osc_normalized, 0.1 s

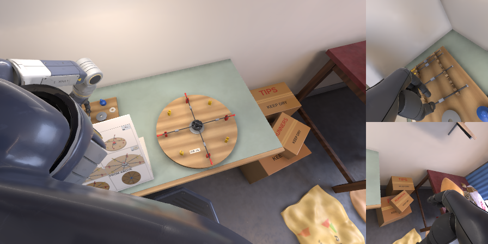R 362 -401 1253, 0 0 -100, 100 0 0, 96, tips 15 -12 123, 21 106 124, 4 106 125, -13 107 122, -28 104 102. L 262 568 870, 0 -1 -100, 70 -72 1, 3, tips 15 -33 125, 16 -60 126, 7 -44 74, -10 -41 66, -22 -39 59. Base. Head 25 62. Camera 90 28 1504, 42 20 -88, 42 -91 0

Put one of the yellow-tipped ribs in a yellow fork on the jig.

[0.002, 0.001, 0.000, 0.000, 0.000, 0.000, -1.00, 0.000, 0.000, 0.000, 0.000, 0.000, 0.000, 0.000, 0.000, 0.000, 0.000, 0.000, 0.000, 0.000, 0.000, 0.000, -0.002, 0.005, -0.072, 0.010, -0.001, -0.014, 0.93, 0.000, 0.000, 0.000, 0.000, 0.000, 0.000, 0.000, 0.000, 0.000, 0.000, 0.000, 0.000, 0.000, 0.000, 0.000, 0.000, 0.000, 0.000, 0.000, 0.000]
